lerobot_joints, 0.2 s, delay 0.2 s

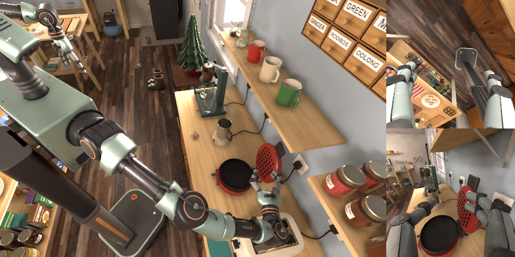R joints -13 68 36 -5 80 156, 415 -690 326, 90 43 -12, 43 -90 -1, 56, tips 0 -37 145, 12 37 147, -12 35 146. L joints 15 131 135 -49 75 -56, 314 325 526, 0 0 -100, 0 -100 0, 126, tips 0 75 145, 12 -74 147, -12 -74 147. Torso joints 923. Camera -54 -640 1068, 53 35 -77, 56 -83 0
{"right_j1.pos": -13.1, "right_j2.pos": 68.2, "right_j3.pos": 35.6, "right_j4.pos": -4.6, "right_j5.pos": 80.0, "right_j6.pos": 156.3, "right_grip.pos": 44, "right_thumb_x.pos": 0.0, "right_thumb_y.pos": -37.0, "right_thumb_z.pos": 145.4, "right_index_x.pos": 11.5, "right_index_y.pos": 36.8, "right_index_z.pos": 146.8, "right_middle_x.pos": -11.5, "right_middle_y.pos": 35.3, "right_middle_z.pos": 146.2, "left_j1.pos": 15.5, "left_j2.pos": 131.2, "left_j3.pos": 135.2, "left_j4.pos": -48.7, "left_j5.pos": 74.9, "left_j6.pos": -56.5, "left_grip.pos": 100, "left_thumb_x.pos": 0.0, "left_thumb_y.pos": 75.1, "left_thumb_z.pos": 145.4, "left_index_x.pos": 11.5, "left_index_y.pos": -74.1, "left_index_z.pos": 146.5, "left_middle_x.pos": -11.5, "left_middle_y.pos": -74.1, "left_middle_z.pos": 146.5, "t1.pos": 923.3}

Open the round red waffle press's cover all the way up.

{"right_j1.pos": -13.1, "right_j2.pos": 68.2, "right_j3.pos": 35.8, "right_j4.pos": -4.6, "right_j5.pos": 80.3, "right_j6.pos": 156.4, "right_grip.pos": 44, "right_thumb_x.pos": 0.0, "right_thumb_y.pos": -37.1, "right_thumb_z.pos": 145.1, "right_index_x.pos": 11.5, "right_index_y.pos": 35.8, "right_index_z.pos": 146.8, "right_middle_x.pos": -11.5, "right_middle_y.pos": 35.3, "right_middle_z.pos": 146.2, "left_j1.pos": 15.5, "left_j2.pos": 131.1, "left_j3.pos": 135.2, "left_j4.pos": -48.7, "left_j5.pos": 74.9, "left_j6.pos": -56.4, "left_grip.pos": 100, "left_thumb_x.pos": 0.0, "left_thumb_y.pos": 75.1, "left_thumb_z.pos": 145.4, "left_index_x.pos": 11.5, "left_index_y.pos": -74.1, "left_index_z.pos": 146.5, "left_middle_x.pos": -11.5, "left_middle_y.pos": -74.1, "left_middle_z.pos": 146.5, "t1.pos": 923.3}
